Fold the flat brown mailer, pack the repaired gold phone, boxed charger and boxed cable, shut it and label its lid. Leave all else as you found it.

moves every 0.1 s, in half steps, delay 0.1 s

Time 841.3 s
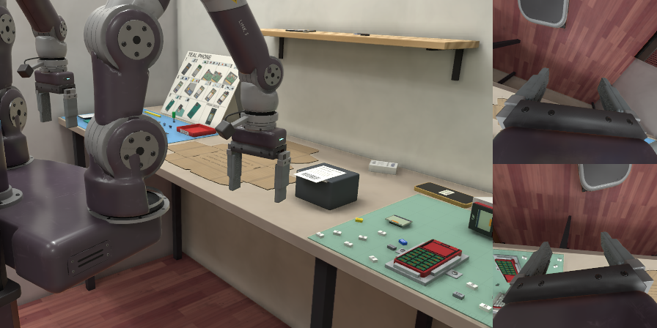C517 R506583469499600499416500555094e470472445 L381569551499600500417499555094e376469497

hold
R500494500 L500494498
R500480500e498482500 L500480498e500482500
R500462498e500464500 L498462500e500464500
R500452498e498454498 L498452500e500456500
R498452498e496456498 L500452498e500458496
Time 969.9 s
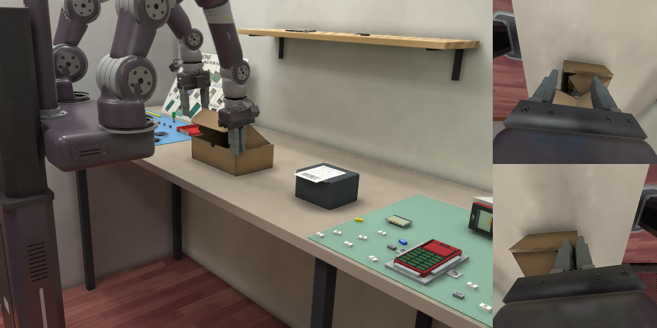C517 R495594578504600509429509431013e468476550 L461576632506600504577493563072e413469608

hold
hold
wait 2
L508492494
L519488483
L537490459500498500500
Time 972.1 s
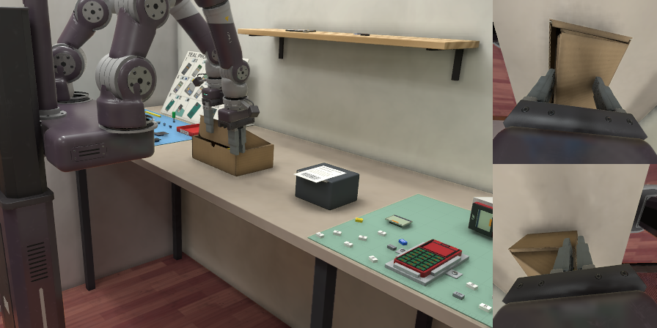C517 R495594578505599509429510431013e468476550 L481587618506600505577492564072e430480603

L488520492
R498506496 L490520492
R498496496 L492520494
R502484492 L492520494498500504518
R513472484 L488522490494500508500
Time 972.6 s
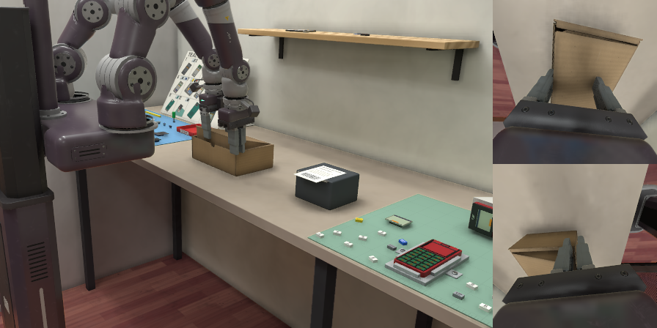C517 R495593578504600508429509430013e468475549 L479591617507600506577491564075e431482602

R521466471 L486520488490502512500
R524468453 L488516490490502510500
R528474439498502500540 L492512494494500506500
R532482429498516502540
R537490423496530502540
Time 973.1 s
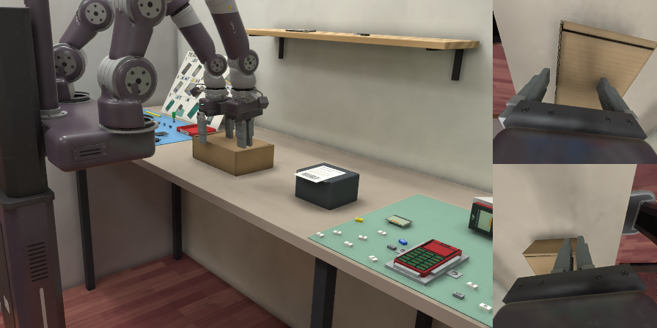C517 R502585566504600508427508432031e468470539 L478595615502600501577498564091e433484603

R541494415494538502528 L494504496
R543494410494542504500 L492502496
R543494406494544504500
R543494406494544502500 L494502498
R541494411494540502500 L494502498
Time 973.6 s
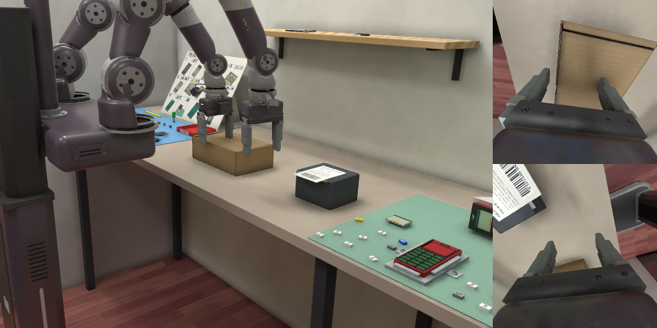C517 R513584543502600504407503463074e474470528 L478594615501600501577498564090e433484603

R537494421494536502500
R526496441496528502500
R515496463496518500500
R505496484
R500498496498502500500
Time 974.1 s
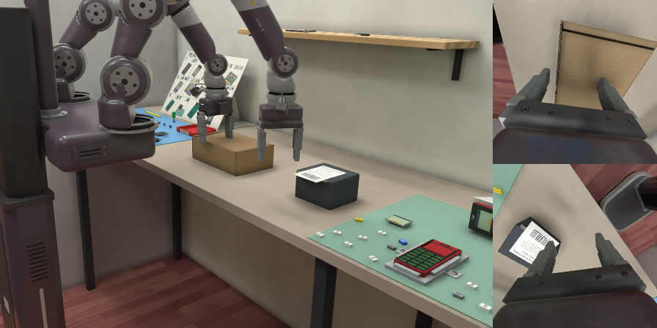C517 R521583527500600500401500487074e477471522 L478594615501600501577499564090e433484603

hold
R498498500
hold
R504500492498500496500
R519506473494496486500
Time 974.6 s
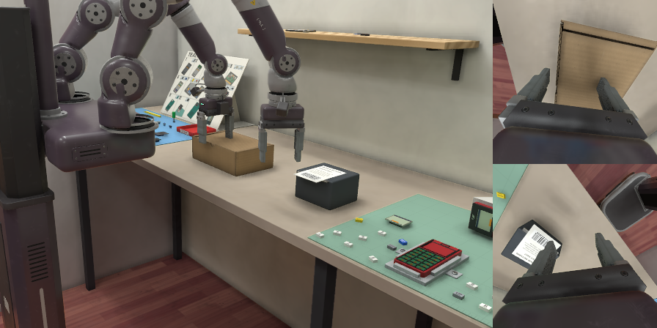C517 R521583526501600499401501488074e478471522 L478594615501600501577499564090e433484603

R538512451489490476500e512502486
R554514438489484466500e513504480
R564512438490476456500e509510474
R564508452496468452500e507514468
R553500478506460452500e505514464
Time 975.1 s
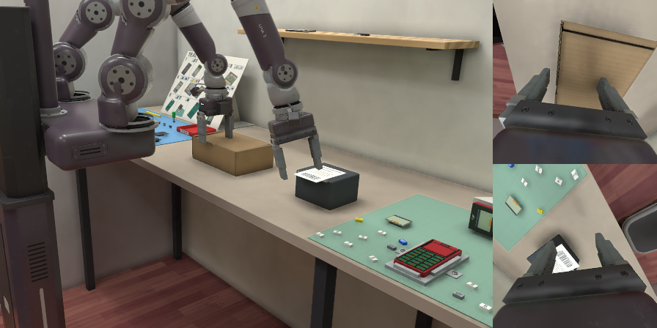C517 R536587512533594496410530469074e481473516 L478594615501600501577499564090e433484603

R536494507516456455500
R509488538527454463500
R488486552533458471500e503512466
R472484557535464481500e499512470
R466484549530470489500e499510476
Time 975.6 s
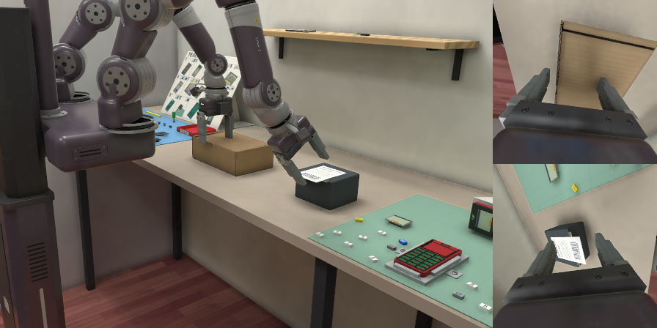C517 R538585521555576534440564452074e481476507 L478594615501600501577499564090e432484603

R471486533520480493500e499508484 Le506500504
R485494517
R494496506504498498500
hold
R498498500
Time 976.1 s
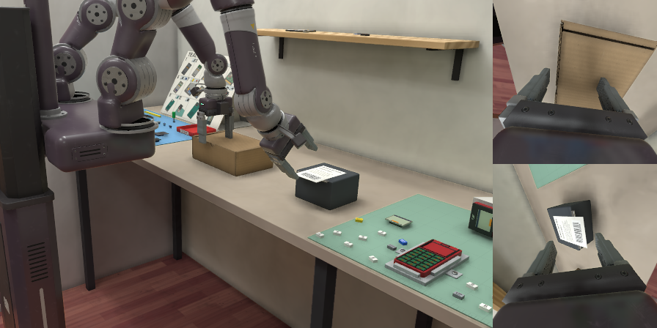C517 R535583525554571546446571454074e481477505 L478594615501600501577499564090e433484603

hold
R502502504 L494490498
R508508510500498500500 L494472500498500502460
R517518517 L493466524494500498460
R525526523 L486472559488500492460
R523524523500498500500 L481480579486500488473
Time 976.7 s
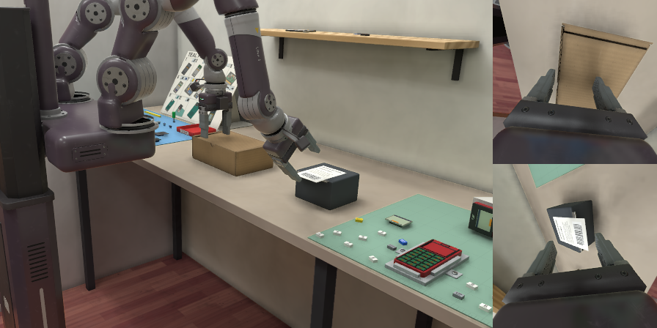C517 R538586528553571547447571453074e486481506 L477589619502600498577500564048e429480608

R517516519500498500460 L479482585486498486500
R506508510500500500460 L482484569488498488500
R500502502500500500460 L488488544492500492500
L491492522
hold
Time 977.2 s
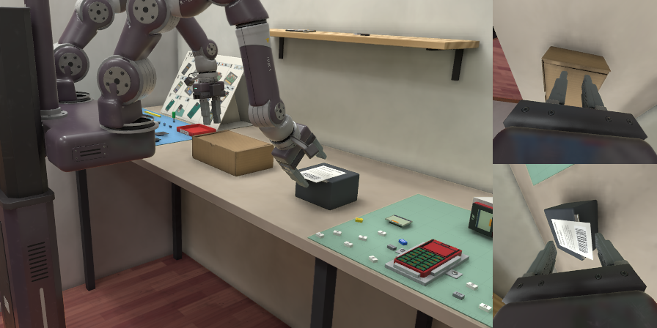C517 R542590531552571547447570453074e489484508 L473586636511598486577500564030e423480618

R498492498500502500460
R500484502500500500465 L500500502
R494474498500500500500
R498466502
R492444496
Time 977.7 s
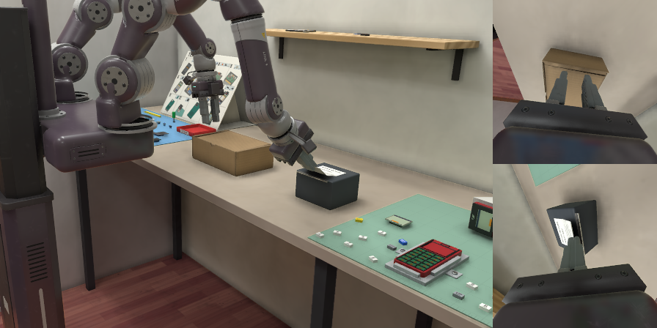C517 R541586530553571547447571453000e485480508 L472585636511599487577500564030e423480618

R488426490
R478416501500492500500
R469416519500484500500
R460438555500470500500
R449470590500456500500
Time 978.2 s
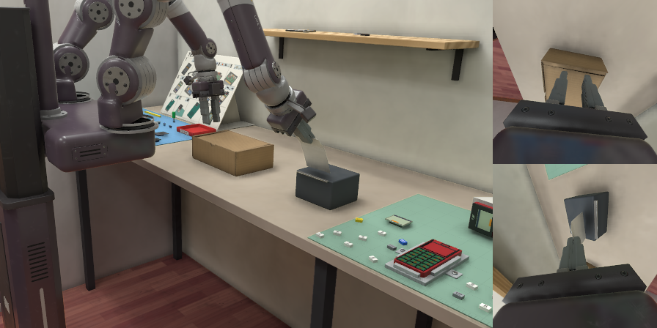C517 R536566532549571551451571449000e471466510 L472585636511599487577500564030e423480618

R440490608502448502500
R436494612502444502500
R434496612502444500500
R432496610502444500500
R432496608502442500500
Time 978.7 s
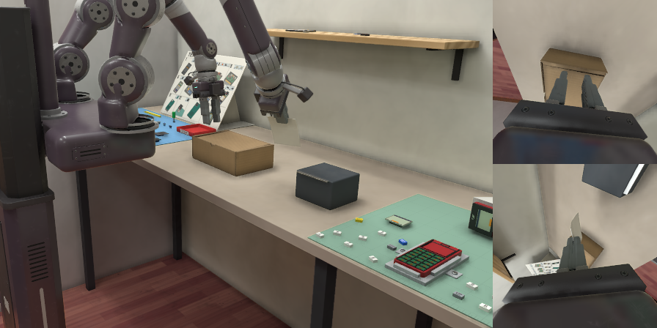C517 R520564561520571568480570432000e471466521 L472586637511599487577500564030e423480618

R434498608500444500500
R434498608500444500500
R434496606502444500500
R434496604502444500500
R434496602502444502500
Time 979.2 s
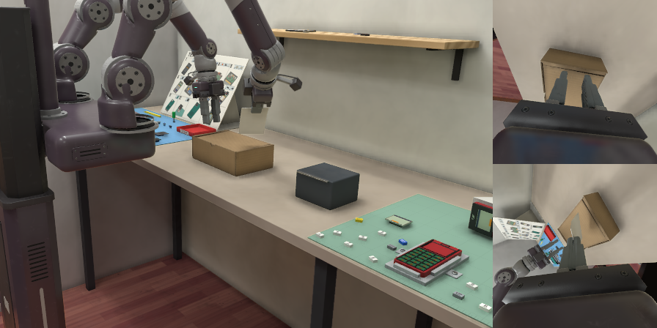C517 R504564591484571568516570430000e474469536 L472586637511599487577500564030e423480618

R437496596502446502500
R441498590502450500500
R452498570502462500500
R468496545502476500500
R483496521502488500500
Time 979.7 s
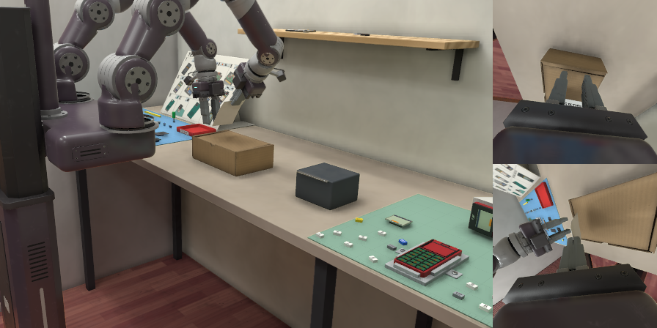C517 R490564614456571555543570443000e476476551 L472586637511599487577500564030e423480618

hold
R498498500
hold
hold
R500512498
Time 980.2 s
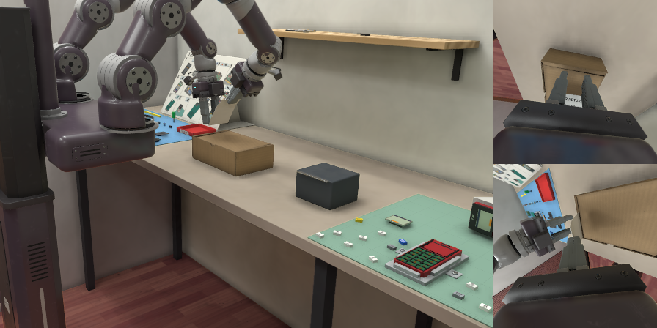C517 R489563616455571554545571445000e476476551 L472586637511599487577500564030e423480618

R504530496
R510546490
R515554479
R519558473 L506500490
R519560473 L513500480
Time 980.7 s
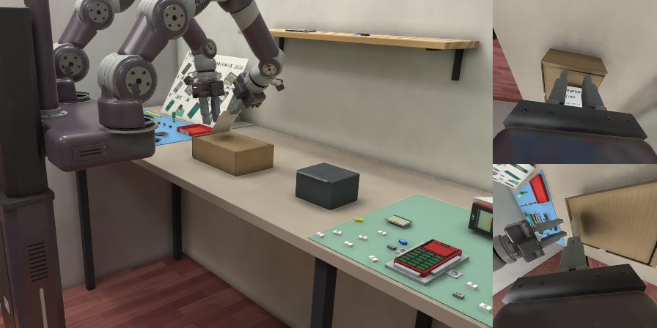C517 R491574613454571554545571446000e482483553 L473586637511598487577500564030e424480618

R517554475 L527502463
R513544480 L540506449
R510532486 L544514442
R506518490 L540524447
R502510494 L529526463
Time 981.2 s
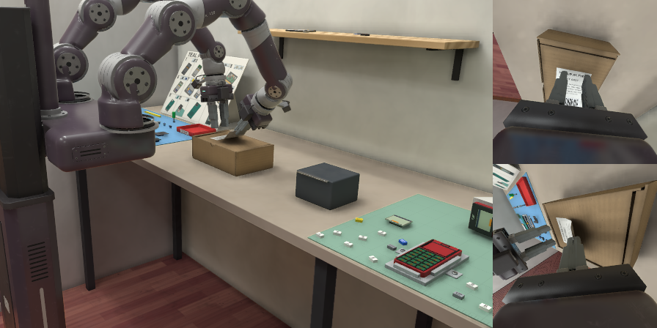C517 R496587608454571554545571446000e488491553 L482588625511599487577500564030e430484612

L515528479
R500500498 L506524492
L500516496
L498510498
R498498498500498500515
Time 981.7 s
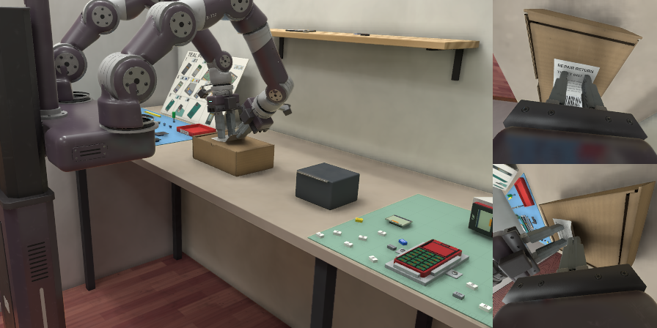C517 R496588607455571554545571446000e489491553 L486594621512599487577499564030e433487611

R500498498
R500496496
R504496494
R510494488
R523492471 L498510498
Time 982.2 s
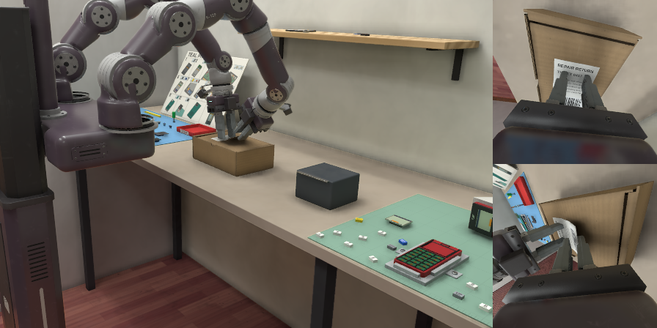C517 R497587606454571554546571446015e489491552 L486594621512599488577499564030e433487611

R538490453
R550496440
R556506434
R546524444
R531540463
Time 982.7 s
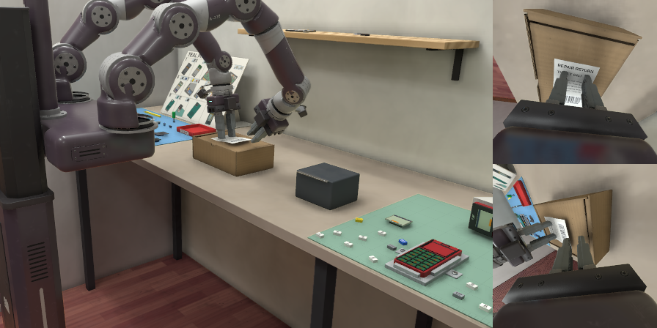C517 R509587592454570554545571446015e497494543 L486594621512599488577499564030e433487611

R510546486
R494544504
R490528510 L504510492
L511508482
R498506502 L527508461
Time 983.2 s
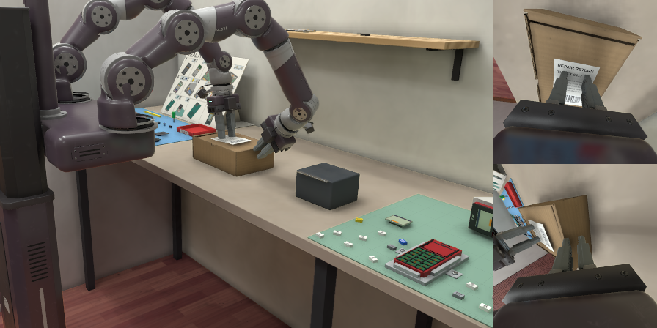C517 R511596589454570554546571446015e500501543 L486594621511599488576499565030e434487610

R496508502498500500500 L546508440
L554508430
L554508428
L546508436
R500498500500500500500 L500500502500500500500
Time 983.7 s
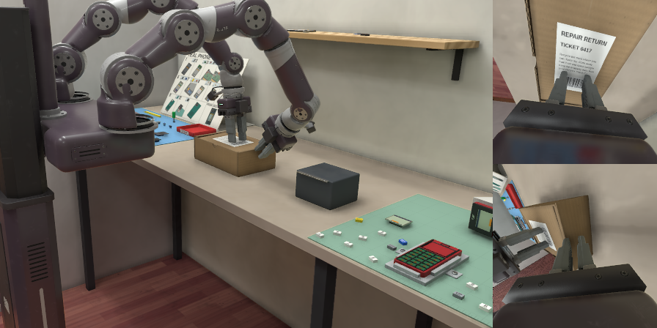C517 R511596589454570555545571447015e500500543 L495594611511599489576499565030e438490605

R500498500 L500500502500500500500
hold
R496500502498500498500
hold
R498498498 L498498498500500502500
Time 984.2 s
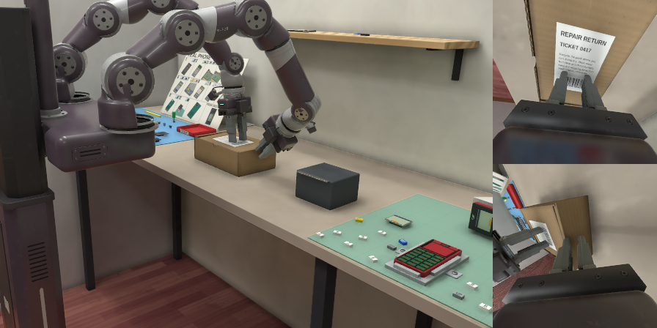C517 R512596589454570555545571447015e500500542 L495594611511599490576498565030e438490604

R504496492 L500492494502502506500
R509488484 L506492488508502510500
R517476477 L513496480515502516500
R521466471500500500515 L513502482514500514500
R525454467 L506510492508500506500
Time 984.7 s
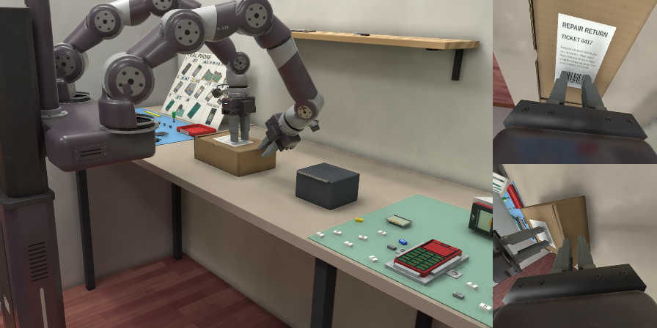C517 R515593585455570555545571446015e501498539 L497593608501600497577501564030e442493599

R525448467500500500539 L498514498
R521448471
R517458477 L496498502500500500500
R512470488 L496482502
R506482494 L490462508498500498500
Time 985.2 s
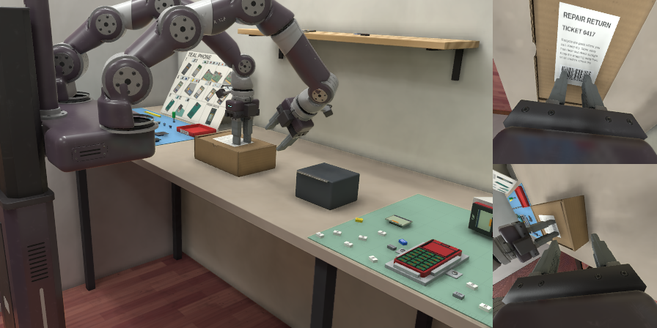C517 R522581577455570555545571446060e500492533 L498594607500600500577500564030e442494599

R498490496 L475442525494500494500
L458434546490500492530
L446436560488500492500
L440446570490500492500
L437458574
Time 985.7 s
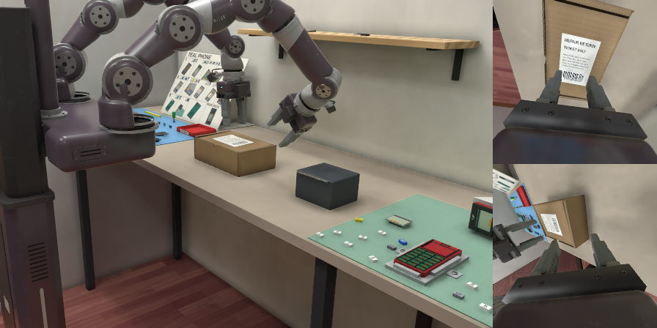C517 R522579576454570555545571446060e499492533 L489579618506600492577500564060e429479607

L438472572
L448482562
L461488543
L479494521
R498498500
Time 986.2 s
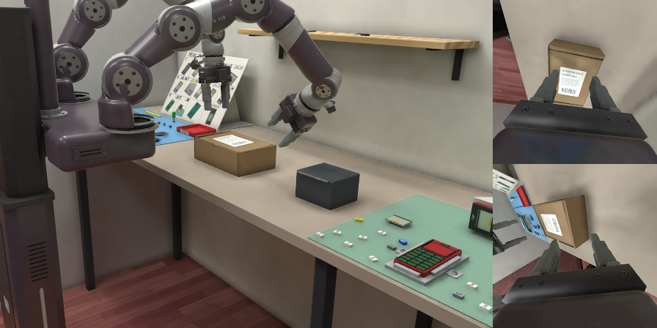C517 R522579576454570555545571446060e499492533 L476573633507599491577500564060e421475613

hold
hold
hold
hold
hold
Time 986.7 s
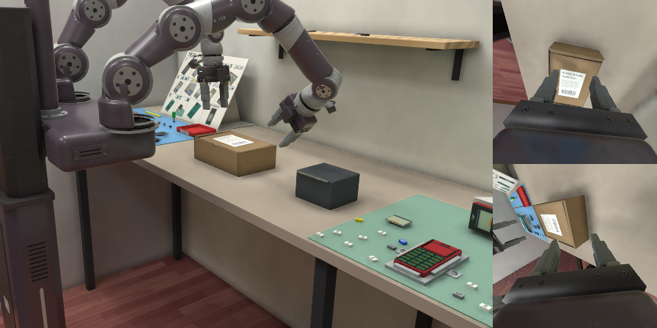C517 R522579577454570555545571446060e499492533 L476573633507599491577500564060e421475612

hold
hold
hold
hold
hold
